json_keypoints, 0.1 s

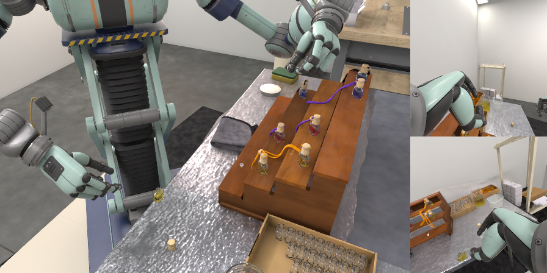R 473 -78 130, -24 72 -65, 97 21 -13, 20, tips 15 22 124, 15 71 125, 6 44 74, -10 40 66. L 498 305 316, 15 -68 -72, -92 17 -35, 11, tips 17 -29 106, 17 -65 107, 6 -43 74, -10 -40 66. Camera 1019 -45 609, -77 24 -59, 31 95 -1
{"right": {"points": [502.0, -164.6, 207.8, 454.0, -82.5, 132.0, 492.5, -74.2, 127.0], "thumb": [15.0, 22.3, 124.3], "index": [14.9, 70.5, 125.5], "middle": [6.1, 43.5, 74.4], "ring": [-10.0, 40.3, 66.0]}, "left": {"points": [479.9, 386.5, 402.5, 483.6, 307.8, 310.7, 511.8, 302.5, 321.5], "thumb": [17.3, -28.7, 106.4], "index": [17.5, -65.3, 107.4], "middle": [6.2, -43.4, 74.1], "ring": [-10.1, -40.3, 65.8]}}

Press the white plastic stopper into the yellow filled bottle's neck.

{"right": {"points": [498.5, -166.1, 183.4, 437.3, -93.7, 107.3, 474.1, -79.1, 101.9], "thumb": [14.8, 22.1, 124.3], "index": [14.6, 70.8, 125.5], "middle": [6.0, 43.5, 74.4], "ring": [-9.8, 40.3, 66.7]}, "left": {"points": [485.9, 369.0, 393.5, 482.6, 300.2, 294.0, 509.8, 290.3, 304.7], "thumb": [17.3, -28.4, 106.4], "index": [17.3, -65.2, 107.4], "middle": [6.2, -43.5, 74.4], "ring": [-10.0, -40.3, 65.6]}}
